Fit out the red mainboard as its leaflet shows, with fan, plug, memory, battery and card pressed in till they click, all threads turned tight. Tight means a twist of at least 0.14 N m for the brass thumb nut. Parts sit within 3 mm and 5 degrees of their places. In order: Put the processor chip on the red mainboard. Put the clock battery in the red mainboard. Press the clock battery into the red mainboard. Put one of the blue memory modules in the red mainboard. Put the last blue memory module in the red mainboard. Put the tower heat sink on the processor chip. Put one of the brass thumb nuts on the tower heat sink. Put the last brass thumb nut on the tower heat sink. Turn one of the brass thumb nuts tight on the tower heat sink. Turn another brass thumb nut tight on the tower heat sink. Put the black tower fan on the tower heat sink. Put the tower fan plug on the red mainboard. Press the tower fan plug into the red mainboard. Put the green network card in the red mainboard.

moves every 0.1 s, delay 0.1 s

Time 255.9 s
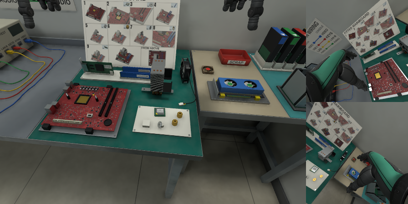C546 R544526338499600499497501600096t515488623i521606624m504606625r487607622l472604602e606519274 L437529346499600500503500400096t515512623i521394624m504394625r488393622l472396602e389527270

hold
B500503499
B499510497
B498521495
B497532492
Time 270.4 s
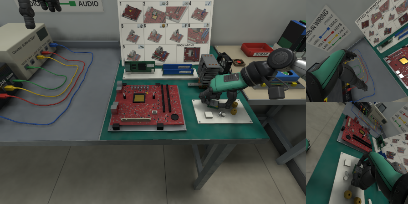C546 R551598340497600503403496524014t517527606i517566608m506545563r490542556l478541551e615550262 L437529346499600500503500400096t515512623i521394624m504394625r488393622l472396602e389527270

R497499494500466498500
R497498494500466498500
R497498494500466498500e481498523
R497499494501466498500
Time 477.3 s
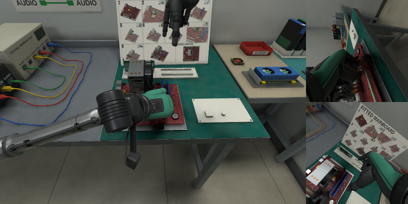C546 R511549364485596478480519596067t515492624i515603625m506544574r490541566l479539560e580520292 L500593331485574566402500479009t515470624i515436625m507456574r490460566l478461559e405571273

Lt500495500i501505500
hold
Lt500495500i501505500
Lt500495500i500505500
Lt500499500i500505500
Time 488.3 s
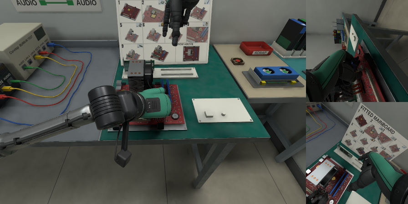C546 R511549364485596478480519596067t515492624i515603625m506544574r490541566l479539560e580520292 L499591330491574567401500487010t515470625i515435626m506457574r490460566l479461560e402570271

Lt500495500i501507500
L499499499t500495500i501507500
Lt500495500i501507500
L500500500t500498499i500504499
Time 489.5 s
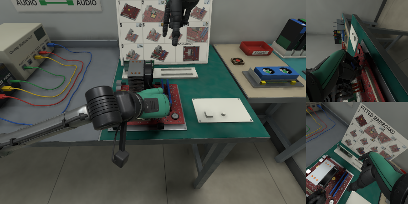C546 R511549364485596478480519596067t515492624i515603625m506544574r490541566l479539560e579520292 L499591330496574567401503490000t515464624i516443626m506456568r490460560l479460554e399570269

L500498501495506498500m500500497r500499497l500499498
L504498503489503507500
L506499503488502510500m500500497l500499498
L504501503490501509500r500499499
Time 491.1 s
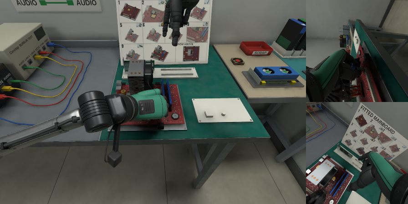C546 R511549364485596478480519596067t515492624i515603625m506544574r490541566l479539560e580520292 L500592330505572569401510496000t515465624i516444626m506455562r490457556l478459551e397570267

L500500500498500504500
L500499500499500502500
hold
hold
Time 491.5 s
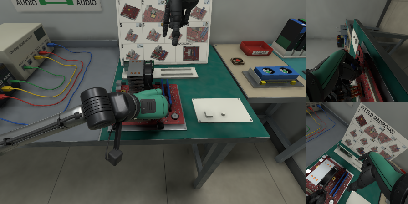C546 R511549364485596478480519596067t515492624i515603625m506544574r490541566l479539560e580520292 L500592330502574568400507496000t515465624i516444626m506455562r490457556l478459551e398569268

hold
Lt501491498i501509497
Lt500497499i500503499
Lt500501500i500499500
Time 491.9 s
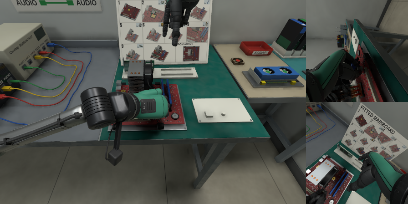C546 R511549364485596478480519596067t515492624i515603625m506544574r490541566l479539560e580520292 L500592330502574568400507496001t515465625i516444626m506455562r490457556l478459551e398569268

Lt500501500i500499500
Lt500502500i500498500
Lt500502500i500498500
Lt500505500i499493500m500500502r500501501l500501501
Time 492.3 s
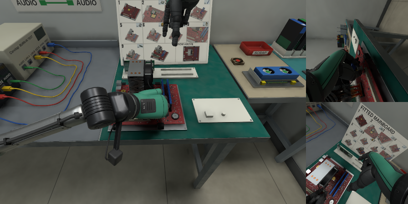C546 R511549364485596478480519596067t515492624i515603625m506544574r490541566l479539560e580520292 L500592330502574568400507496004t515467625i516441626m506455562r490457556l478459551e398569268

Lt500503500i499495500r501503503l500501504
Lm500500505r500502506l500501503
Lm500501508l501501506
Lr500500503l501501504
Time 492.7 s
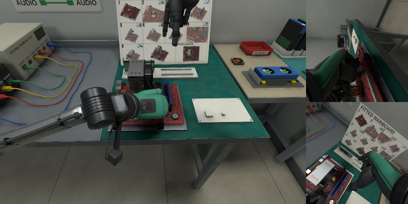C546 R511549364485596478480519596067t515492624i515603625m506544574r490541566l479539560e580520292 L500592330502574568400507496010t515470625i515436626m507456568r490460561l478460556e398569268

Li500500499m500499504r500500502l501501504
Lm500500502r500500502
Lm500500502r500500502
Lr500500502
Lm500500502r500500502
L500499499500499501500
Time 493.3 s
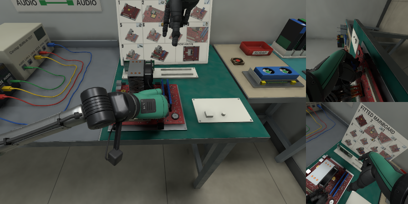C546 R511549364485596478480519596067t515492624i515603625m506544574r490541566l479539560e580520292 L500592330502574568400507496010t515470625i515436625m507456573r490460565l479461560e398569268

L501499495499495504500
L502498493499491507500
L501494494500489505500
L499491496500489502500
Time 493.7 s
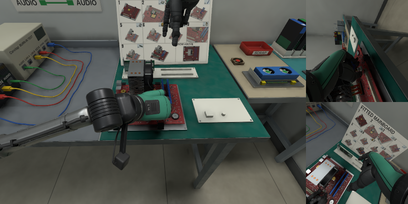C546 R511549364485596478480519596067t515492624i515603625m506544574r490541566l479539560e580520292 L500592328492574567401500487010t515470625i515436625m507456575r490460566l479461560e401570270

L497492500500493500500
L497495502500497500500
L498497502
hold
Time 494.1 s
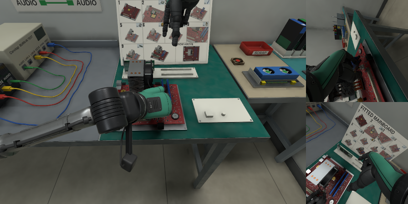C546 R511549364485596478480519596067t515492624i515603625m506544574r490541566l479539560e580520292 L499589328485574565402500478010t515470625i515436625m507456575r490460566l479461560e403570272

hold
L500500500
hold
L497500500
L495499501
L494499501
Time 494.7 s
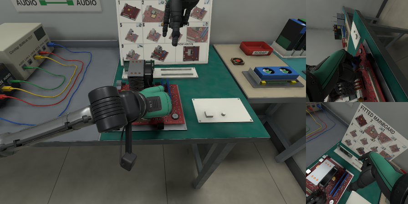C546 R511549364485596478480519596067t515492624i515603625m506544574r490541566l479539560e580520292 L498589329485574566402500478010t515470625i515436625m507456575r490460566l479461560e403570272

L494500500
L496501500
Li500501500
hold
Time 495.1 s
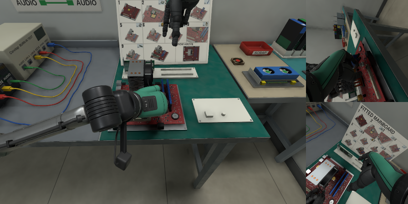C546 R511549364485596478480519596067t515492624i515603625m506544574r490541566l479539560e580520292 L496589329485574566402500478010t515470625i515435625m507456575r490460566l479461560e401570271

hold
L500501500i500502500
L500502500
L500504500
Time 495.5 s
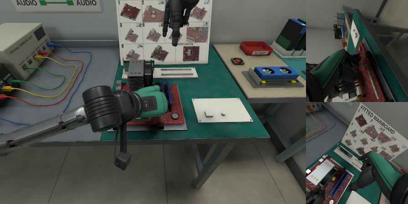C546 R511549364485596478480519596067t515492624i515603625m506544574r490541566l479539560e580520292 L496589329485574566402500478010t515470625i515435626m507456575r490460566l479461560e401570271

L500507501
L498510502
L497512502i500502500
L497513502
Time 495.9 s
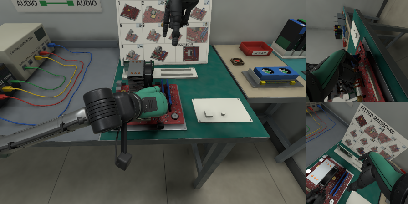C546 R511549364485596478480518596067t515492624i515603625m506544574r490541566l479539560e579520292 L496590330486573567402501479010t515470625i515435626m507456575r490460566l479461560e401570271

L497512501i500503500
hold
hold
L498511501
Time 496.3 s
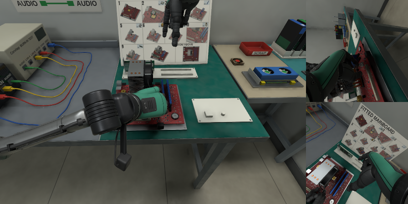C546 R511550364485596478480519596067t515492624i515603625m506544574r490541566l479539560e580520292 L496590330487573567402502479010t515470625i515435626m507456575r490460566l479461560e400571270

L498511500i501504499
L497515500
L496518501
L495522501i501505499
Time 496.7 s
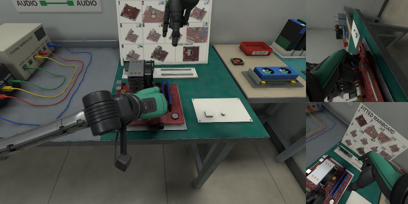C546 R511549364485597478480518596067t515492624i515603625m506544574r490541566l479539560e579520292 L496590330487572568402503479010t515470625i515435626m507456575r490460566l479461560e400571270

L495524502
L495525502
L495525501i501506499
L495525502
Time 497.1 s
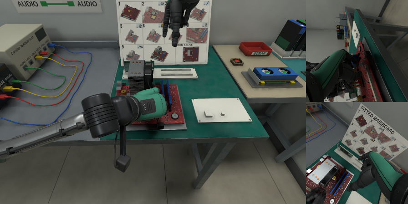C546 R511549365485597479480518596067t515492624i515603625m506544574r490541566l479539560e580520293 L496591331489571569402505479011t515470625i515434625m507456575r490460566l479461560e400572270

L496523503i501507499
L497517502
L498511501i501508499
L500504500
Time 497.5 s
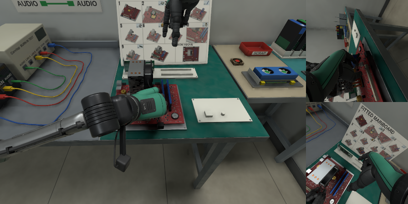C546 R511549364485597478480518596067t515492624i515603625m506544574r490541566l479539560e580520293 L496590330488572568402504479011t515470625i515434625m507456575r490460566l479461560e400571269

L501499499
L501498499i501507499
L501499500499500502500i501505499
L504499500
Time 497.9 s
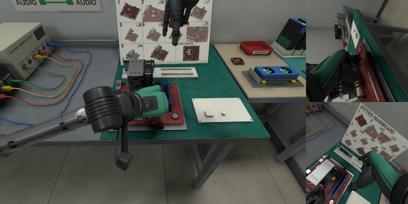C546 R511549364485596478480519596067t515492624i515603625m506544574r490541566l479539560e579520292 L497589329486574566402501478008t515470625i516439625m507456575r490460566l479461560e401570271

L507500500i500502499
Li500500499
Li499496501
Li499495501
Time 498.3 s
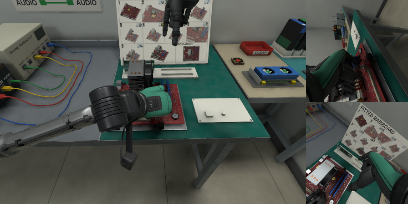C546 R511549364485596478480519596067t515492624i515603625m506544574r490541566l479539560e580520292 L499589329485574566402500478007t515470625i516441624m507456575r490460566l479461560e404571272

hold
L500500500500500499500
L499499500501500495500
L497499499502500491500
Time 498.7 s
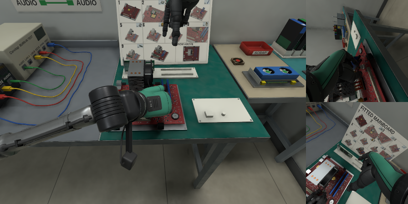C546 R511549364485596478480519596067t515492624i515603625m506544574r490541566l479539560e580520292 L499589329486574566402501478009t515470625i515437625m507456575r490460566l479461560e403571272

L496501498502500489500
L495501499503500489500
L495503500502500493500
L497504500
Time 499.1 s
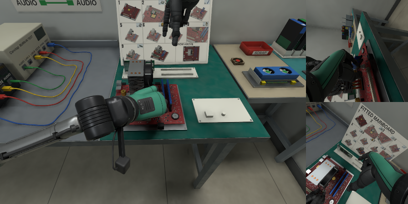C546 R511549364485596478480519596067t515492624i515603625m506544574r490541566l479539560e580520292 L497589329497573569404516479009t515470625i515437625m507456575r490460566l479461560e398573266

L499504500
L500505501
L500505501i500499501
L500505502
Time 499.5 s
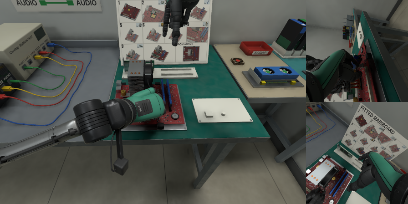C546 R511549364485596478480519596067t515492624i515603625m506544574r490541566l479539560e580520292 L497591329498572569404517479009t515470625i515437625m507456575r490460566l479461560e397574264

L499507502i500499500
L499509502
L499509502
hold
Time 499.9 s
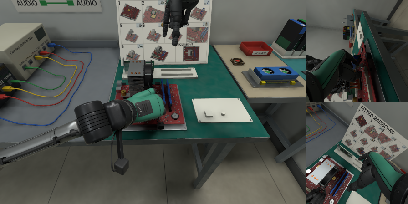C546 R511549364485596478480518596067t515492624i515603625m506544574r490541566l479539560e580520292 L497591330499572570404518479010t515470625i515436625m507456575r490460566l479461560e397574264

hold
Li500500501
hold
hold
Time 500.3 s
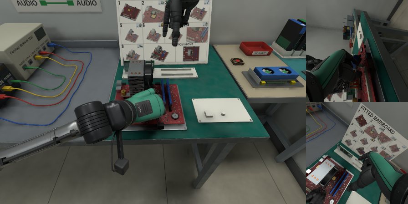C546 R511549364485596478480519596067t515492624i515603625m506544574r490541566l479539560e580520292 L497591330499572570404518479010t515470625i515435625m507456575r490460566l479461560e397574264

hold
hold
Li500501500
L498507501498500502500
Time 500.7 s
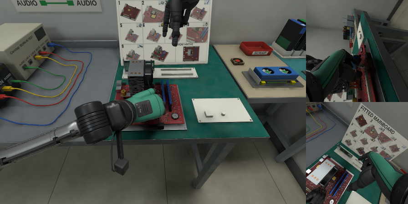C546 R511549364485596478480519596067t515492624i515603625m506544574r490541566l479539560e580520292 L497591330499572570404518479010t515470625i515435626m507456575r490460566l479461560e397574264

L497507500498500504500
L496507500498499506500i500502500
L497510501497499506500
L498512501497500506500i501504500
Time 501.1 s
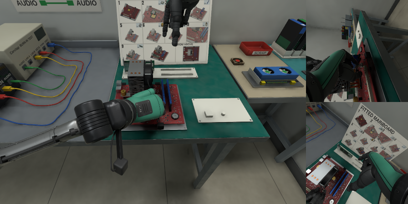C546 R511549364485596478480519596067t515492624i515603625m506544574r490541566l479539560e580520292 L496591330496572569403514479011t515470625i515433626m507456575r490460566l479461560e397573264

L497514501i501505499
L497515502497499504500i501506499
L497515502i501507499
Li501508499
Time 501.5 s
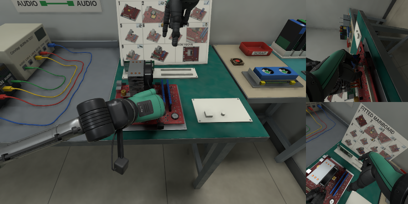C546 R511549364485597478480518596067t515492624i515603625m506544574r490541566l479539560e580520292 L496592330494572569403511479011t515470625i514433626m507456575r490460566l479461560e398573266

Li501508499
Li501509499
L496515501497499504500i502509498
L496514500496499507500i502510498
L496514500495499509500i502511498
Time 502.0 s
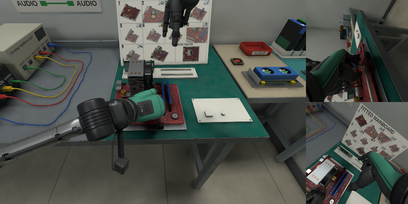C546 R511549364485597478480518596067t515492624i515603625m506544574r490541566l479539560e579520292 L496591330493572569403511479011t515470625i514433626m507456575r490460566l479461560e398573266

L495515501496499509500i502511498
L495516501496500507500i502512498
hold
L495517501496499504500i502513497
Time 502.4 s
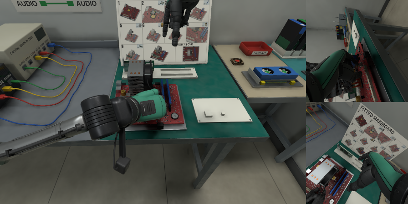C546 R511549364485596478480518596067t515492624i515603625m506544574r490541566l479539560e579520292 L496591329488572568402504479011t515470625i514433626m507456575r490460566l479461560e399572268

hold
Li503514497
L494518501i503515496
L494521501e498499498
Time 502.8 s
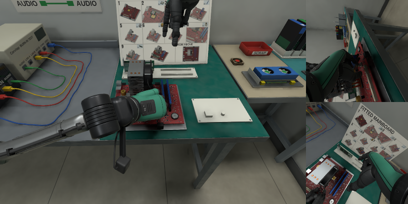C546 R511549364485596478480518596067t515492624i515603625m506544574r490541566l479539560e579520292 L496591329488572568402503479011t515470625i515433626m507456575r490460566l479461560e400572269

L493524501i503516496
L492526500i503516496
L493524500
L495519501i503518496
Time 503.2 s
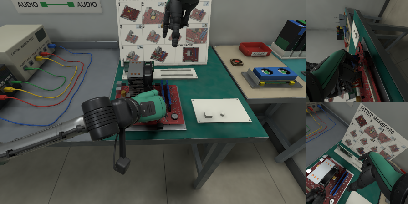C546 R511550365485597479480518596067t515492624i515603625m506544574r490541566l479539560e579521293 L496592330489571569402505479011t515470625i514433626m507456575r490460566l479461560e399572269

L496514501i503519495
L497509501
L498505501i503519495
L498501501
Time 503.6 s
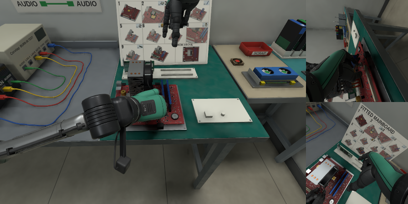C546 R511550364485596478480519596067t515492624i515603625m506544574r490541566l479539560e579520292 L496591329488573568402503479011t515470625i515434626m507456575r490460566l479461560e400571269

L498498500i503518495
L499496500i503517494
L501496500i503517494
L503496499
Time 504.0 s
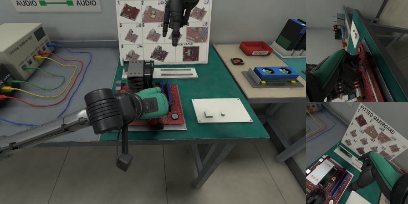C546 R511550364485596478480519596067t515492624i515603625m506544574r490541566l479539560e579520292 L497590329486574566402500479009t515471625i515437626m507456575r490460566l479461560e401571270

L503498499
Li499496501
Li498487505
Li497486505
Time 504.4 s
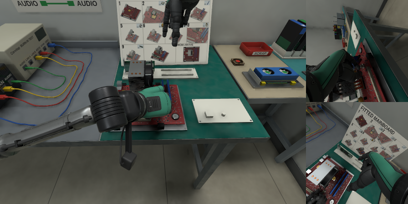C546 R511550364485596478480519596067t515492624i515603625m506544574r490541566l479539560e580520292 L499589329485574566402500478002t515470625i518451621m507456575r490460566l479461560e403571272

Li498491503
L502500500500502500500t500502500i499494501
L504499502500506500500i500496500
L504500503500507500500
